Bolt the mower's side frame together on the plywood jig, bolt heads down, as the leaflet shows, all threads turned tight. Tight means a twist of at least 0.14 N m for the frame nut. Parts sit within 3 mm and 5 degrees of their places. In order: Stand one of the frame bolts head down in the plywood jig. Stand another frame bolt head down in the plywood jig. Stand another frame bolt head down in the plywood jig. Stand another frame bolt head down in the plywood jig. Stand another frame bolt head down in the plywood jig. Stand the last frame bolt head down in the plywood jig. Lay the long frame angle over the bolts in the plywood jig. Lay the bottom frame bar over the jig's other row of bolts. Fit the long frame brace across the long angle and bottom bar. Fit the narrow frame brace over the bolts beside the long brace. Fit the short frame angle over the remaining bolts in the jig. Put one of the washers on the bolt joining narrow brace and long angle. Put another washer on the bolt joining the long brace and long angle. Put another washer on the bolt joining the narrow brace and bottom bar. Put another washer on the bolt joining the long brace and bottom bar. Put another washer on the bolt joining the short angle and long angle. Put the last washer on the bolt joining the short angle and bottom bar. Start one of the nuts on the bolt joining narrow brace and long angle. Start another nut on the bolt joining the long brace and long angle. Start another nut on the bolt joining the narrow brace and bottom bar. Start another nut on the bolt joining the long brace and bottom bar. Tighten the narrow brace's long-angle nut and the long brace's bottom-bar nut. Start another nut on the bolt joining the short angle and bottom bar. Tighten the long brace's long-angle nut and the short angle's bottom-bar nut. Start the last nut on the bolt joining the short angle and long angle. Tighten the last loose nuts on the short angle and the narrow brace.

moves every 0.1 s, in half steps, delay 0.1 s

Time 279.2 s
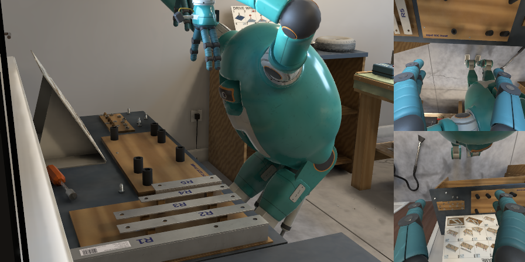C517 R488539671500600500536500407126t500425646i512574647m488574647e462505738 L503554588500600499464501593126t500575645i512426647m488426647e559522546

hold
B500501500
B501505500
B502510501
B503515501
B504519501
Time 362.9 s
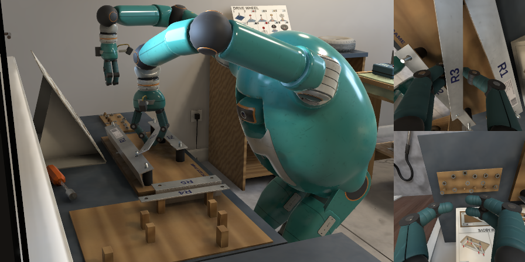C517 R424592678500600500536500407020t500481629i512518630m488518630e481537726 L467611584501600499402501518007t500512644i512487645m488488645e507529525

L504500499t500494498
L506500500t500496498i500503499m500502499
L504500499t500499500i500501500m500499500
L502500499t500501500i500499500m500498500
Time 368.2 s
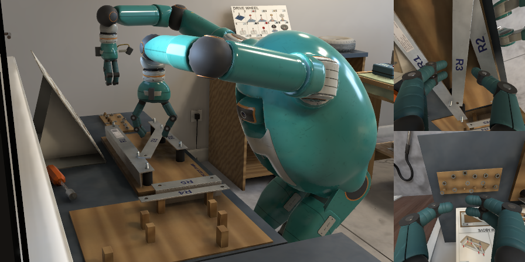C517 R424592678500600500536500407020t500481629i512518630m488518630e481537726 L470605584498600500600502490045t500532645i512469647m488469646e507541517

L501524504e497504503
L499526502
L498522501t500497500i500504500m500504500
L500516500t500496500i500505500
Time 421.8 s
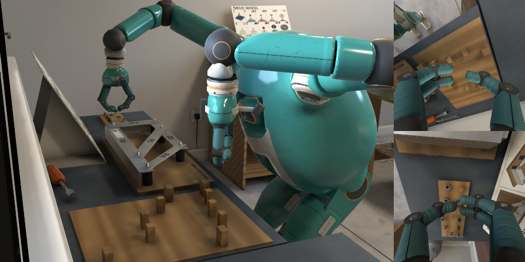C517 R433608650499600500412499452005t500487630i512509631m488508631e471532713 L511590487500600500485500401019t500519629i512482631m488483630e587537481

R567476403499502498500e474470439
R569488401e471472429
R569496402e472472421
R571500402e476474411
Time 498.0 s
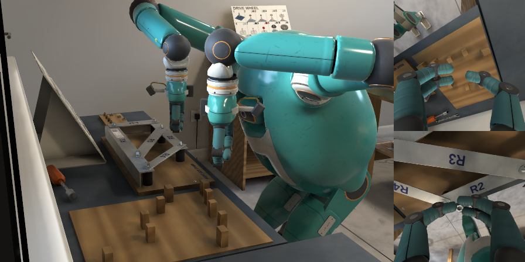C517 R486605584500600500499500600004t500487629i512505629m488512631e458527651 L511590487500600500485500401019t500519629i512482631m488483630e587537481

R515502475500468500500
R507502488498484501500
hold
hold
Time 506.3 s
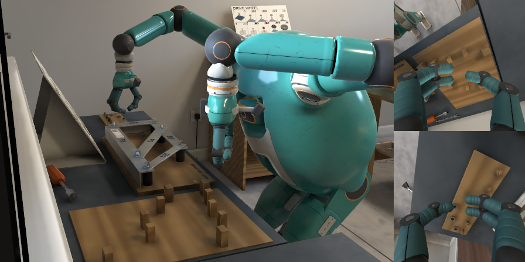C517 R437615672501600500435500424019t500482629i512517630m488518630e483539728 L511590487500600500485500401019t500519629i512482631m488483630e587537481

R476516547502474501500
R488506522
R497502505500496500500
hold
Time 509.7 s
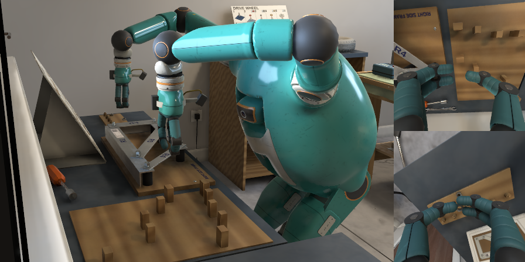C517 R436612676500600500498500400003t500488629i512503629m488512631e486540730 L485595515501600500525500403019t500519629i512482631m488483630e554527486

R530466454500412500500 L432552574501464502500
R533472449500412500500 L448542557501472502500
R534478446501412498500e482480480 L465526537501482502500
R536486444499412498500e480476475 L484512517501490502500
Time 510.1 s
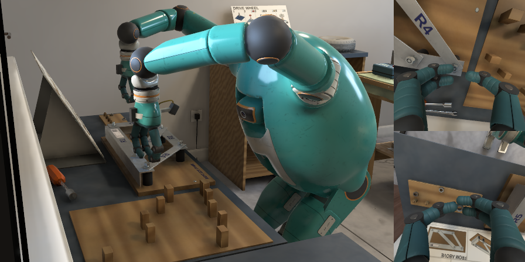C517 R443604665500600500567500426003t500488629i512503629m488512631e484538728 L470607532500600500551499414019t500519629i512482631m488483630e534528495

R537492441500412500500 L497504503
R539498441500414500500
R538500439500412500500
R537500441500412500500
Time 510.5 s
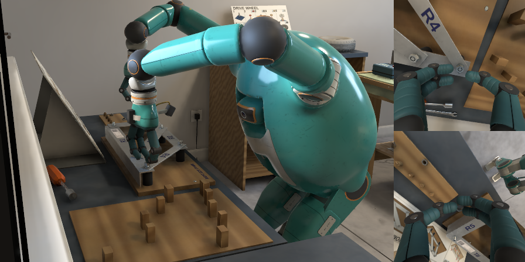C517 R452602652500600500599500484003t500488629i512503629m488512631e479533722 L468607533500600500553500416019t500519629i512482631m488483630e531529496

R539500441499412498500
R538502439499414498500e469478453 L500500500
R540502438500412500500e470476446
R540504438498412501500e471480444
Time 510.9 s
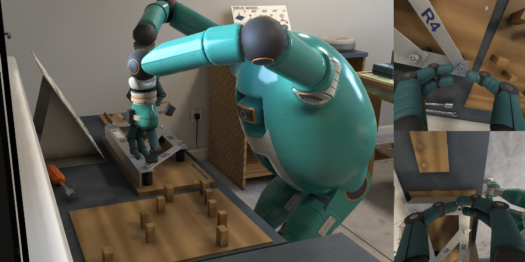C517 R460603638500600500588500548003t500488629i512503629m488512631e472529712 L468607533500600500553500415019t500519629i512482631m488483630e532529496

R539506441500412500500e470484442
R536506444500412500500e472490440
R534508444499414498500e472494441
R533508449499422498500e477494442
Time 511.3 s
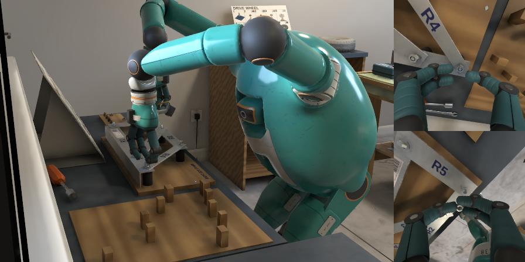C517 R468604627500600500546500589003t500488629i512503629m488512631e465525699 L468608533500600500553500415019t500519629i512482631m488483630e532529496

R529506456500434500500
R520506469498450501500
R511504480498470501500
R506502492500486500500
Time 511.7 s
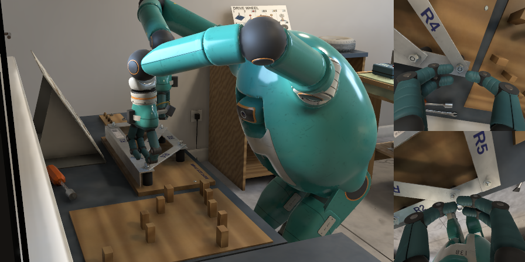C517 R474605617500600500494500600003t500488629i512503629m488512631e461525688 L468608533500600500553500415019t500519629i512482631m488483630e532529496

R501500498
hold
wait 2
Rt500503499m500495497
hold
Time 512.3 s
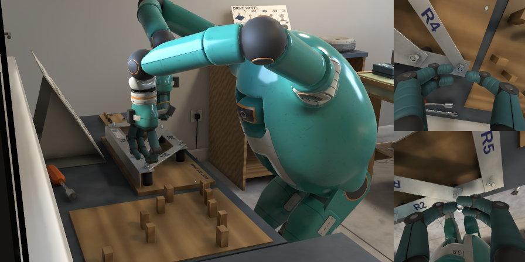C517 R475605616500600500491500600003t500488629i512503629m488512631e460525687 L468607533500600500553500415019t500519629i512482631m488483630e532529496

hold
R489506491
R480512483
R483516486
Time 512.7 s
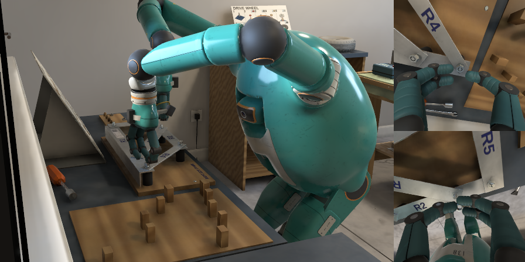C517 R474606616500600500491500600003t500488630i512503629m488512631e460525686 L468607533500600500553500415019t500519629i512482631m488483630e532529496

R492514494
R498512499
R500512500
hold
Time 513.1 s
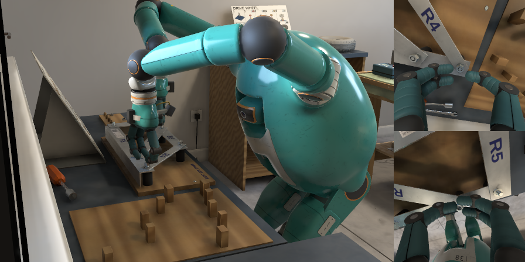C517 R472609614500600500491500600003t500488630i512503629m488512631e459527684 L468607533500600500553500415019t500519629i512482631m488483630e532529496

hold
hold
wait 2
R501504502500542500500t500505497i500498499m500494497e504490499
R502504506500586500500m500493497
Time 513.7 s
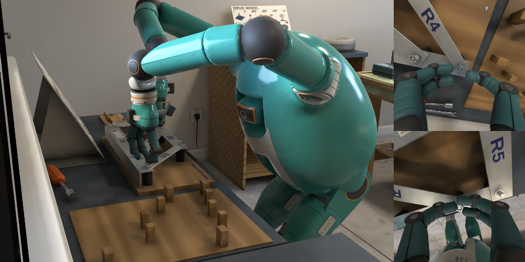C517 R472610614500600500491500600003t500488630i512503629m488512630e458527684 L468607533500600500553500415019t500519629i512482631m488483630e532529496

R504502505500602500500i500498499e505488503
R504502505498606501500
R506502505498604501500e506486500
R505502503500604500500
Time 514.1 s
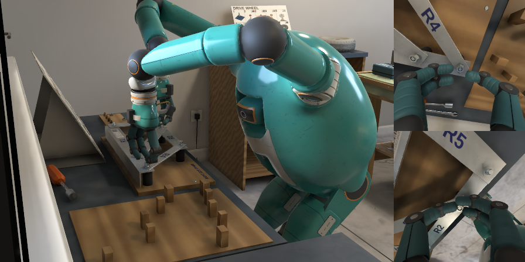C517 R472610615500600500558500582002t500488629i512502628m488512630e460525684 L468607533500600500553500415019t500519629i512482631m488483630e532529496

R507502502499604498500e507484496
R506502500499602498500
R508502500500604500500
R508502498500604500500e507482488
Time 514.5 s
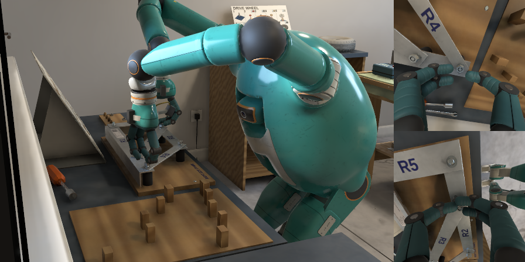C517 R473610616500600500599500517002t500488629i512501628m488512630e461522684 L468608533500600500553500415019t500519629i512482631m488483630e532529496

R507502496500604500500e507480488
R507502496500602500500e507484488
R505502494498604501500e502496491
R504502493498604501500
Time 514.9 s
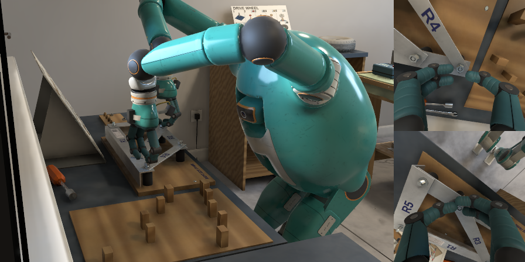C517 R475610615500600500582500443002t500488629i512501628m488512630e463518681 L468607533500600500553500415019t500519629i512482631m488483630e532529496

R502502493499604498500
R502502491499602498500
R500502492500602500500e496504493
R500502492498604501500e496506495
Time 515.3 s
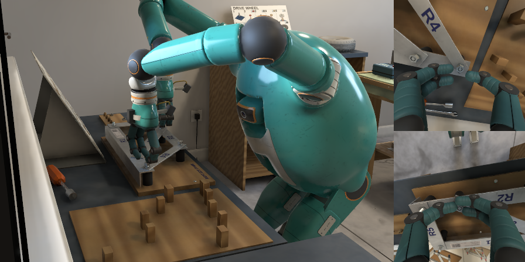C517 R475610614500600500518500402002t500488629i512501628m488512631e463517680 L468607533500600500553500415019t500519629i512482631m488483630e532529496

R498502492498606501500e500496494
R496502493498604501500e498500494
R496502493499602498500e495506497
R494502495499602498500e499500496
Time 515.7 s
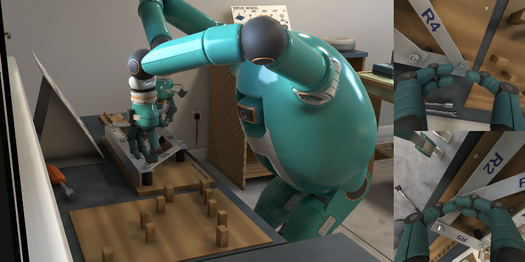C517 R475610613499600500443500418002t500488629i512501628m488512631e462518679 L468607533500600500553500415019t500519629i512482631m488483630e532529496

R493502496500604500500
R493502498498604501500e499504502
R494502500498604501500
R494502500500604500500
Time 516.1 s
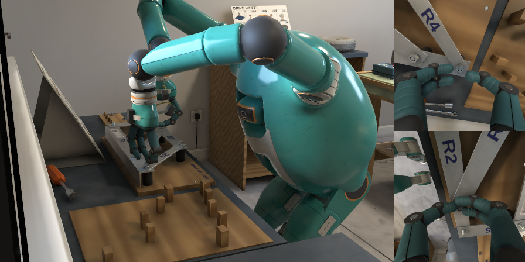C517 R474610612500600500402500482002t500488629i512501628m488512630e462518678 L468607533500600500553500415019t500519629i512482631m488483630e532529496

R494502502500602500500e497506503
R495502504498602501500
R495502504498604501500
R497502503500598500500t500504498m500495498
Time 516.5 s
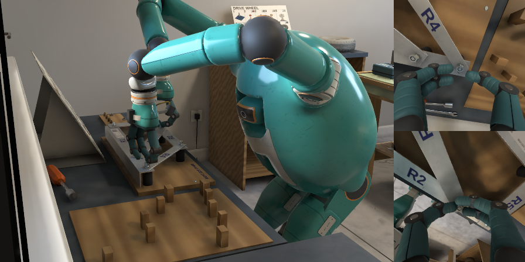C517 R472610613500600500417500556002t500488629i512501628m488512630e462518679 L468607533500600500553500415019t500519629i512482631m488483630e532529496

R499502502500562500500t500501499m500498499
R501502502500524500500t500499500i500501500m500501500
Rt500497500i500502500m500502500
R500502500500498500500t500496500i500504500m500504500
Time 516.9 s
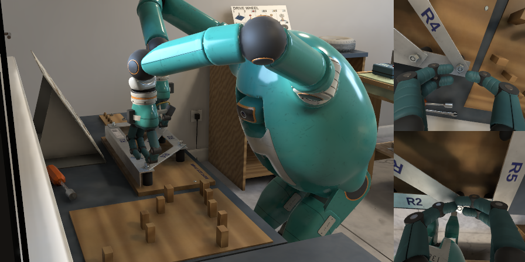C517 R472610613500600500452500588002t500488629i512501628m488512630e463517679 L468607533500600500553500415019t500519629i512482631m488483630e532529496

Rt500495500i500505500m500505500
Ri500512501m500505500
Rt500498500i500511502m500501500
hold
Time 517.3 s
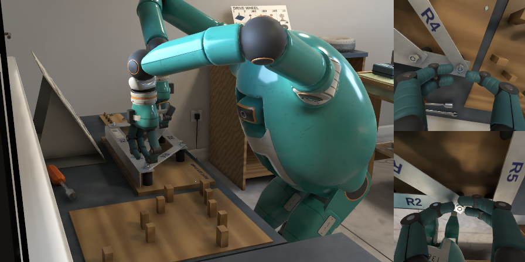C517 R472610613500600500452500588012t500483629i512507628m488517630e463517679 L468607533500600500553500415019t500519629i512482631m488483630e532529496

hold
Ri500502501
R500498500500492500500 L500500500500502500500
R504498499500454500500e500500500 L500500500500512500500
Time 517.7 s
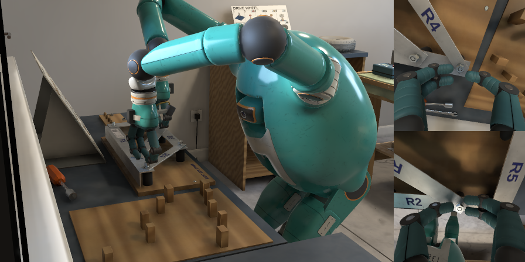C517 R472610613500600500452500588017t500482629i512515630m488517630e463517679 L468607533500600500553500415019t500519629i512482631m488483630e532529496

R506500498500414500500 L500502500500526500500
R505500496500396500500 L498502501500540500500
R504500499502392499500e492514502 L498502501500552500500
R504500499502390499500 L500504500500560500500
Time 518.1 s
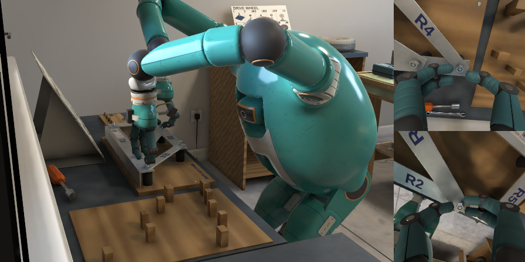C517 R473610613500600500413500550017t500482629i512516631m488516630e462519680 L468608533500600500537500407019t500519629i512482631m488483630e531530496

R506500498500392500500 L502504499500560500500e501504498
R504500501500392500500e495512506 L500502500500550500500
R503500503500392500500 L499502502500538500500
R503500503500392500500 L498510501500522500500
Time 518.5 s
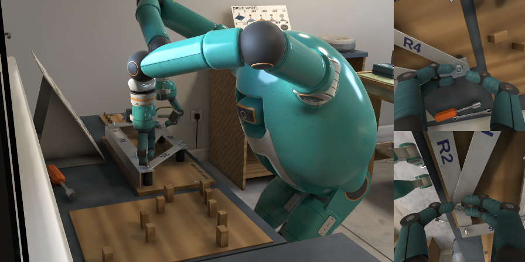C517 R474610613500600500405500470017t500482629i512516631m488516630e460522680 L468608534500600500495500400019t500519629i512482631m488483630e531531496

R503500503502390499500e495508506 L498516501t500496500i500504500m500504500
R501502504502390501500 L500512500500502500500t500495500i500505500m500505500
R501500504501392502500 Li500505500m500505500
R502500506500392500500e497512509 Lt500496500i500505500m500505500
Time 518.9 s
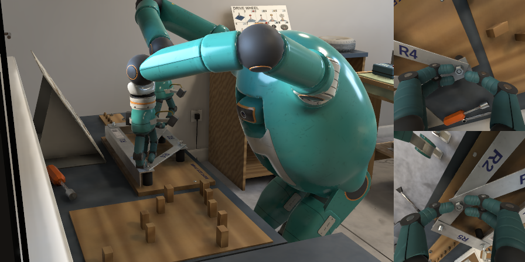C517 R474610613500600500458500409017t500482629i512516631m488516630e459525682 L468611534500600500484500401014t500516630i512485631m488485631e530532495

R500500506502392499500 Lt500497500i500505500m500505500
R499500504502392499500 Lt500497500i500500499m500505500
R497500503500392500500e498514507 Lt500501500i500499499m500505500
R497500503500390500500 Lm500505500
